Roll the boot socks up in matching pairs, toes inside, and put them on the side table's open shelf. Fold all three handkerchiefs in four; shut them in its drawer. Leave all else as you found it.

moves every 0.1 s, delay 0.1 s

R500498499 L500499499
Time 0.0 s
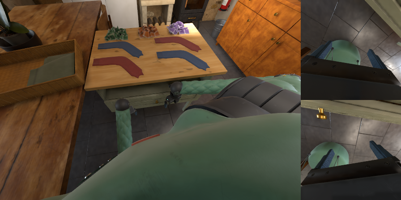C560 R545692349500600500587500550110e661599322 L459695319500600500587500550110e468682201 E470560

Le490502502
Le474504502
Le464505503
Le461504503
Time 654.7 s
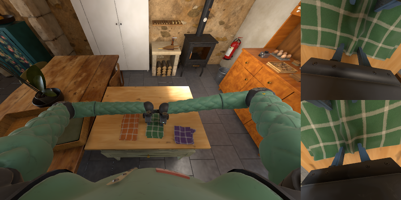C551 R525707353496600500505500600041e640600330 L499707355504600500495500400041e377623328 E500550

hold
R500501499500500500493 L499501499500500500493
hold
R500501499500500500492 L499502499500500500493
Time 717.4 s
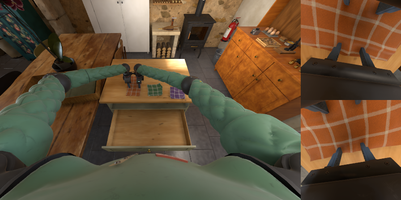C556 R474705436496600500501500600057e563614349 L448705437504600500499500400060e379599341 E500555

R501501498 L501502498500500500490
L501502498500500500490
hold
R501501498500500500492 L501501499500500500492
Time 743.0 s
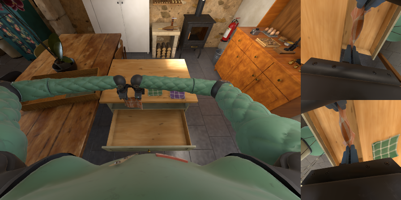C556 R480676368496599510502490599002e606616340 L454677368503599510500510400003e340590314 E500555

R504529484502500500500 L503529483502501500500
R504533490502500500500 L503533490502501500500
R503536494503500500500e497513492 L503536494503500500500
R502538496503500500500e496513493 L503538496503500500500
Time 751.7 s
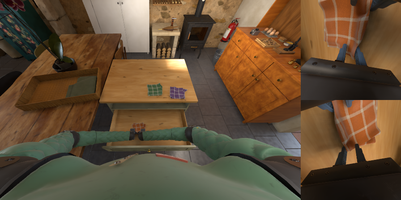C555 R482803341497590543501457590026e574669296 L455804342504591542499542409026e379658285 E500555

R500488493 L500487494
R500485493 L499485493
R501484492 L500484493e490493502
R502480491 L500480491e488491502
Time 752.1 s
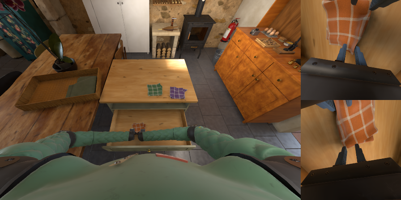C555 R482798338497590543501457590026e578668296 L455799339504591542499542409026e375657284 E500555

R501478490 L500478490e486491500
R501484493 L500484493e491494499
Le498498501
hold
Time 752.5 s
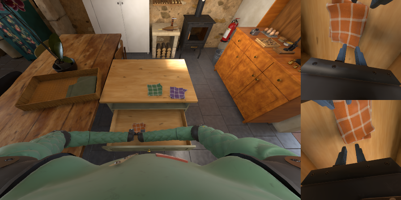C555 R482792335497590543501457590026e584667297 L455793336504591542499542409026e369653284 E500555

hold
R501494500 L501494500
R502487500499500500500 L502487500499500500500
R503478501498500500500 L504476500498500500500
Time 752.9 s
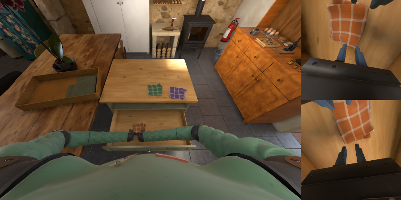C555 R482790335497591542501458591026e584667297 L455791336504591542499542409026e369653284 E500555

R505469501497500500503e517488515 L506467500497500500503
R506460501496500501500e522484518 L506459500496500500500
R506454502495500501500e524482518 L508453501495500500500
R508453503495500500500e523482517 L508451502495500500500
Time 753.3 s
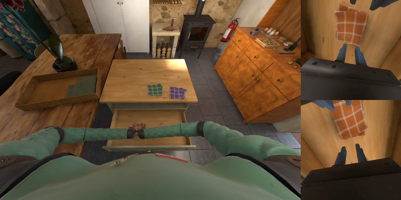C555 R484776336497593538501462593029e592662302 L457776337504593537499537407026e363647287 E500555

R509453505495500500500e522481517 L510451503495500500505
R510453506495499500500e522480517 L511452505495500500500
R512454507495499500504e521479517 L513453506496500500500
R515453510495500500500 L515453509496499500500
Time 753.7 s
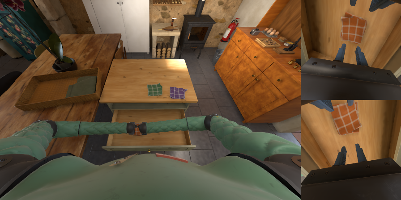C555 R488753339496595530501470595033e606651310 L462753339504595530499530405031e356636294 E500555

R515454511495500500500 L516454510495499500504e500484522
R516455512496500500500 L517455511495500501500e503484523
R517455513496499500504 L518454513496500500500e504485522
R517454513495499500500 L518453513496500500500
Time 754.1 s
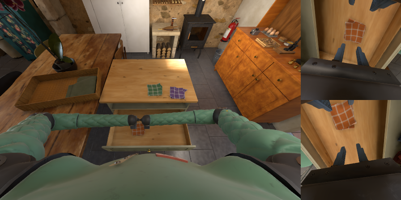C556 R495734344496597524500476597037e616641315 L469734343504597524500524403035e355629302 E500555

R517454513495500500500 L517454513496499500505
R518455514496500499500 L518455514496499500500
R518458516496499499505e517473514 L518458515496500500500
R519460521496499500500e517472514 L519459519495500500500
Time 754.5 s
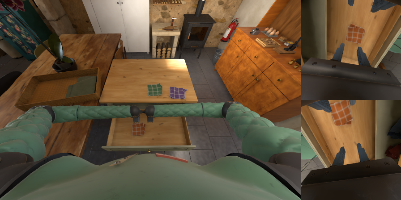C556 R502715350496598517499483598042e625630320 L476715350504598518501518402040e357623310 E500555

R519462523496500500503e516473512 L519462522495499500505
R520465526496500500500 L520464526496499500500
R520467528496499500500 L519467528496499501503
R520467532496499500500 L520467531496499500500e522487529
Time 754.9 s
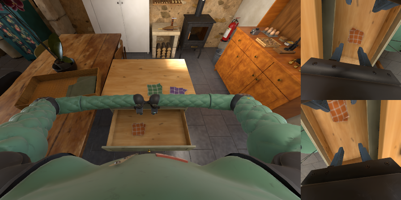C556 R510700361496599511498489599045e632619324 L484700361503599511502511401048e364619320 E500555

R519470532496499500505 L520471531496500500500
R519474535496500500500 L519474535497500500500
R517481536496500499500 L517481535497499500500
R516486540496499499500 L516486538497499500500
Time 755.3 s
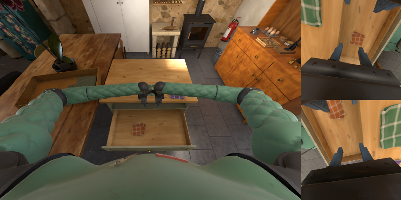C556 R517691374496600506498494600050e635612326 L491691373503600506502506400048e370615328 E500555

R515493541497499500500 L515492540497499500503
R513502541498499500500 L513501541497499500500
R512507542498499500500e485497512 L512507541
R509512536e482500512 L509512535499499499500
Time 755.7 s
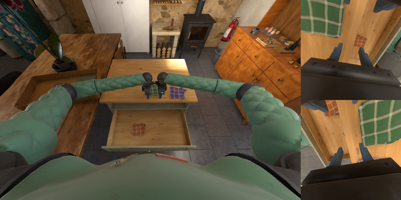C556 R524690394496600500496500600050e632607330 L498690393503600501504501400051e384613337 E500555

R506514528 L505514528
R503512517 L502512518
R500507509 L501508509
R500503504 L500503503
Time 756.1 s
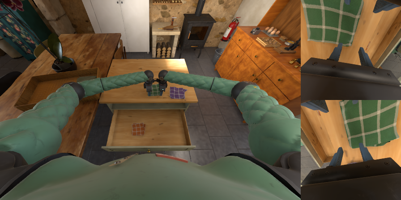C556 R526696403496600500496500600050e629608332 L500695401504600500504500400051e390615339 E500555

hold
R500499499
L499499499
hold
hold
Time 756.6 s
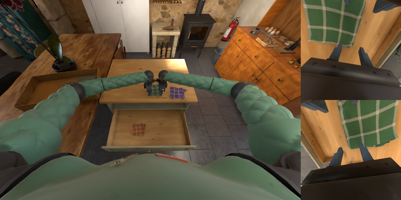C556 R526696404496600500496499600050e628608332 L500696402504600501504500400051e390615339 E500555

R499499499
L499499499
hold
R499498499
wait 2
R499500498 L499499498
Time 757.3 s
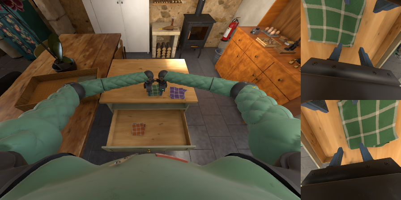C556 R526697404496600500496499600050e628608332 L500696402504600501504500400051e390615339 E500555

R499501498 L499501498501501500500
R499503497501501500500 L499504498
R499505496502502499500 L499506498502502501500
R499507495503502499500 L500507498503502501500
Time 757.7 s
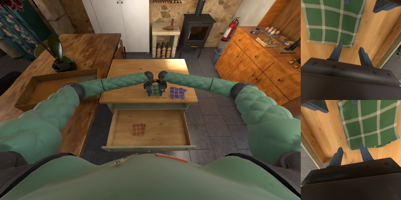C556 R526698403496600501497499600050e628609332 L499698402504600501503501400051e390616339 E500555

R499506496503502500500 L500507498503502500500e505502502
R499504497 L500505498
R499502498 L499501499501501500500
L499500499
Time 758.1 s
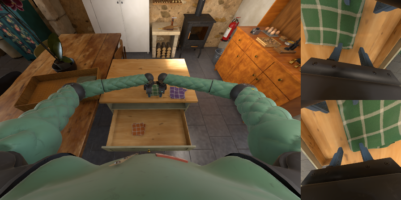C556 R526701402497600504499496600050e628611331 L500700402503600505501505400051e390616339 E500555

hold
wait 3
L500499499
R500500499 L500500499
R500501499 L499501499
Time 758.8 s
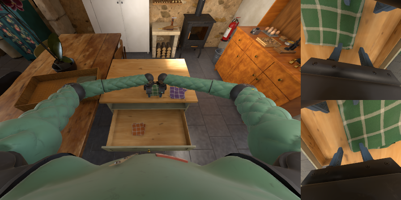C556 R526701402497600504499496600050e628611331 L500701402503600505500505400051e390616339 E500555

R499502499 L499502499
R499502499 L499503499
R499502499 L500503498
R500502499 L500502499
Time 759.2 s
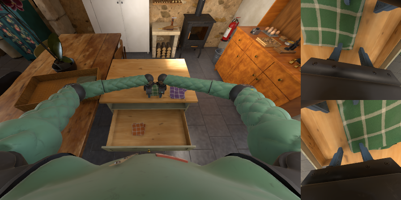C556 R526702402497600504499496600050e628612330 L499703402503600505500505400051e390616338 E500555

R500503499 L500502499
R500503499 L500503499
R499503499 L500503499
R499503499 L499502499
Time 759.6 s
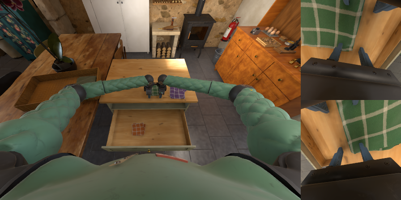C556 R526704402497600504499496600050e628612330 L500704402503600505500505400051e391617338 E500555

R499502499 L499502499
R500501499 L499502499
R500498499 L499498499
hold
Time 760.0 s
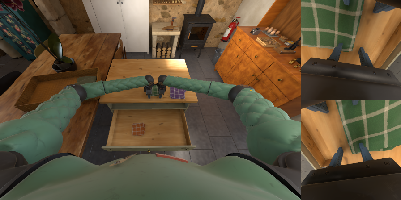C556 R526705402497600504499496600050e627613331 L500705402503600505500505400051e391618338 E500555

hold
L500499499
hold
hold
R499499499
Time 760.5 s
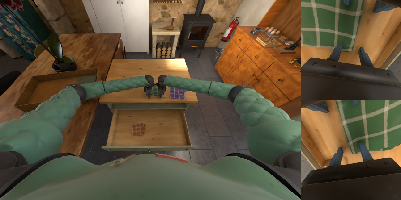C556 R526705402497600504499496600050e627613330 L499705402503600505500505400051e391618338 E500555

hold
R499499500501500500494 L500500500500500500493
R499499501 L500500501
R500499502500500500492 L499499502500500500494
R500499503 L499499503
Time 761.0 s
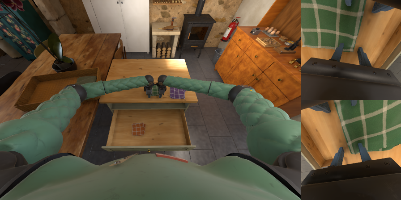C556 R526705403497600505499495600038e627613330 L500705402503600505500505400038e391618338 E500555

R499499503500500500494 L499500503500500500494
R499499503 L500499503
R499499502500500500494 L500499502500500500491
R499498502 L499500502500500500490
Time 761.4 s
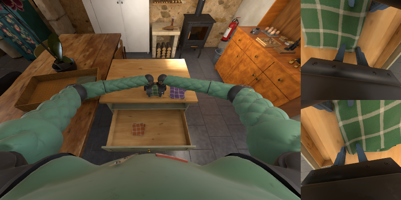C556 R526705404496600505499495600026e626613331 L500705404503600505500505400023e392617339 E500555

R500499502500500500490 L499500502500500500495
R500499503500500500490 L499500503
R499499503500500500497 L499500503500500500493
R499499503 L499500503
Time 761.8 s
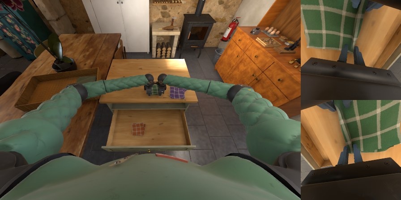C556 R526705406496600505499495600013e626613331 L500705405503600505500505400012e393617339 E500555

hold
R500500500 L498500500
hold
hold
L499500499500500500503
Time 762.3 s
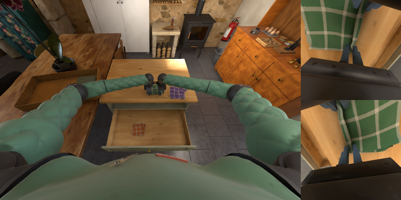C556 R525705407496600505499495600013e625613332 L500705406503600505500505400012e393617339 E500555

hold
hold
L499500499500500500497
hold
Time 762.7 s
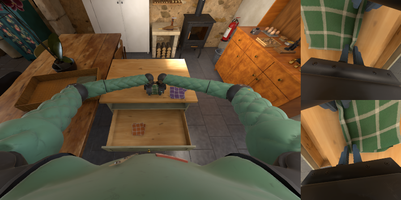C556 R525705407496600505499495600013e625613332 L500705406503600505500505400015e393617339 E500555

hold
R500499499 L499499499
R500498499 L499498499
R500497499
R500497499500500500493 L499497498500500500494
R500498499500500500493 L499497498500500500494
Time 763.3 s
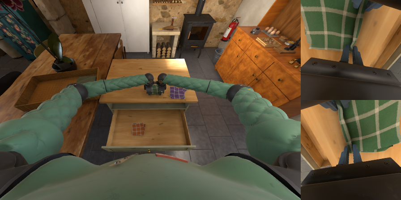C556 R526705406496600505499495600013e625613332 L500704406503600505500505400012e393617339 E500555

L499498499501500500494
R499498499
hold
hold
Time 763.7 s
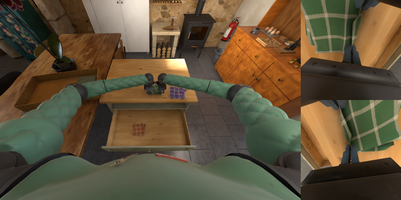C556 R526704406496600504499495600004e625613332 L499704406503600506500506400003e393617339 E500555

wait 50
R500496499 L499497499
R500493499 L499494500
R500489500 L500489501
R499484500501501499500 L500484501
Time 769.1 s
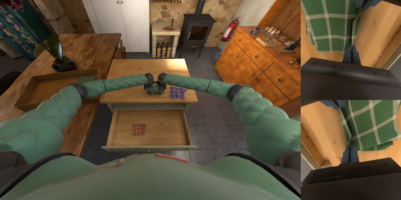C556 R526703406496600504499496600004e626612332 L499703406503600505500505400003e392616339 E500555

R499480502501501499495 L500480502499499499500
R499477503 L499477503
R499476504 L499476504
R500476504499500500500 L500476505
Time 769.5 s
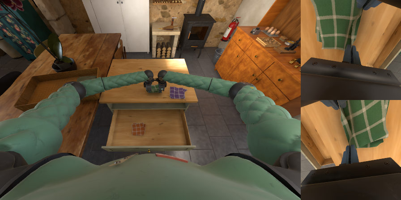C556 R526695408497600505500495600002e627608333 L499695408504600505501505400003e391613341 E500555

R500476505 L500477505
R500476506499500500500 L500477505499500500500
R500477505e495490509 L500477505e506489509
R499476504499500500500 L500476505499501500500
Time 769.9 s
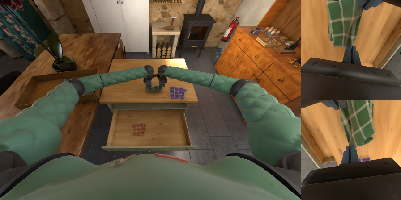C556 R526686410497600504500496600002e628605334 L499686410504600504501504400003e390610342 E500555

R499475503 L499476503498501500500
R500475502499501500500 L499475503
R500475502498501500500 L499475502499500500500
R499476501 L499476502499501500500
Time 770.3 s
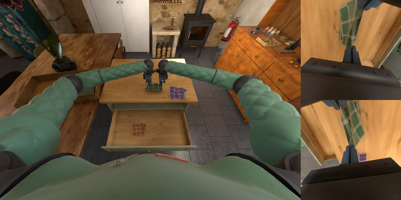C556 R526675412497600502501498600002e629599336 L499675412504600502500502400003e390604345 E500555

R499479501 L499479502498501500500
R500483500499501500500 L499483501
R500487500 L500488501
R499492500 L500492500
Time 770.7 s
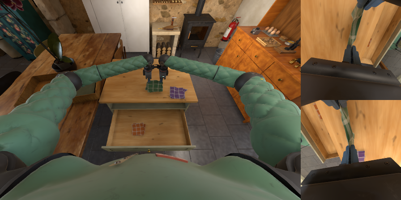C556 R526668412497600501501499600002e629597337 L499668413504600500499500400003e390601346 E500555

R499495499
R499497499 L499497499
hold
hold
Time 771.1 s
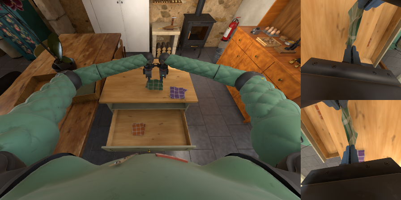C556 R526666413497600501502499600002e629596337 L499666413504600500499500400003e390600346 E500555

hold
hold
hold
hold
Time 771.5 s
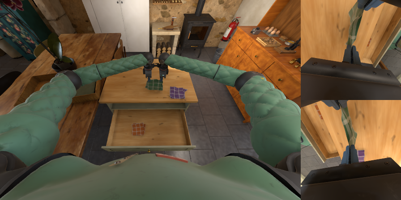C556 R526666413497600501502499600002e629596337 L499666413504600500499500400003e390600346 E500555

hold
hold
hold
hold
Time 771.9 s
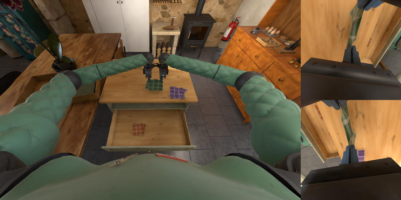C556 R526666413497600501501499600002e629596337 L499666413504600500499500400003e390600346 E500555

hold
hold
hold
hold
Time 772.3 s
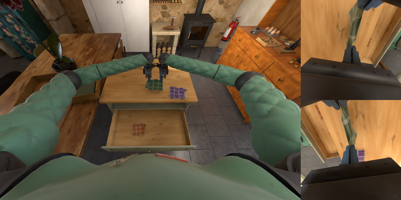C556 R526666413497600501501499600002e629596337 L499666413504600500499500400003e390600346 E500555

hold
hold
hold
hold
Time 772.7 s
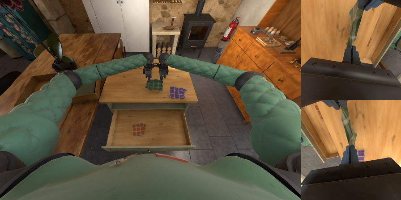C556 R526666413497600501501499600002e629596337 L499666413504600500499500400003e390600346 E500555

hold
R499498495 L499499494
R499498489 L499499489
R500499481501500500500 L499498481501500500500
